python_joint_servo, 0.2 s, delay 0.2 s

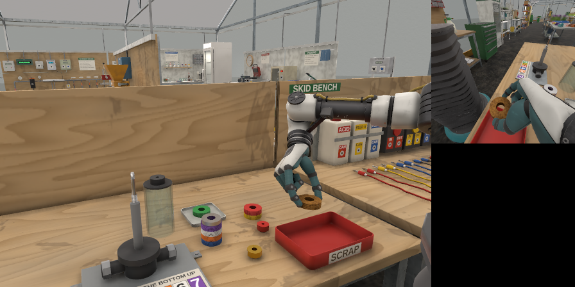R joints 4 62 81 112 -98 -46, 298 -426 122, -49 35 -80, 58 82 1, 32, tips 15 15 124, 15 78 125, 6 45 62, -10 42 56, -22 42 51. Torso joints 413. Base. Camera 227 232 413, 41 -88 -24, -91 -41 -1
arm.servo_j([0.072, 1.090, 1.415, 1.956, -1.714, -0.806])
arm.gripper.move(0.032)
arm.move_thumb(0.015, 0.015, 0.124)
arm.move_index(0.015, 0.078, 0.125)
arm.move_middle(0.006, 0.045, 0.062)
arm.move_ring(-0.010, 0.042, 0.056)
arm.move_little(-0.022, 0.042, 0.051)
torso.move(0.413)
base.move(0.000, 0.000, 0.000)

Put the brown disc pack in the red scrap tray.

arm.servo_j([0.021, 1.019, 1.231, 1.834, -1.785, -1.084])
arm.gripper.move(0.017)
arm.move_thumb(0.016, 0.031, 0.122)
arm.move_index(0.016, 0.063, 0.123)
arm.move_middle(0.006, 0.044, 0.063)
arm.move_ring(-0.011, 0.043, 0.056)
arm.move_little(-0.021, 0.042, 0.051)
